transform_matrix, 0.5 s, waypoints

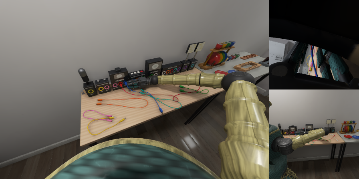R 683 95 901, -32 95 -2, 1 -2 -100, 25. Base. Head 5 46. Camera 131 6 1415, 70 6 -72, 8 -100 0
matrix: 0.948 0.007 -0.317 0.683 0.317 -0.016 0.948 0.095 0.001 -1.000 -0.018 0.901; gripper: 0.025
base: 0.000 0.000 0.000
head: 0.079 0.798

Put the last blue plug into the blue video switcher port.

matrix: 0.949 0.015 -0.316 0.685 0.316 -0.015 0.949 0.068 0.010 -1.000 -0.019 0.935; gripper: 0.044
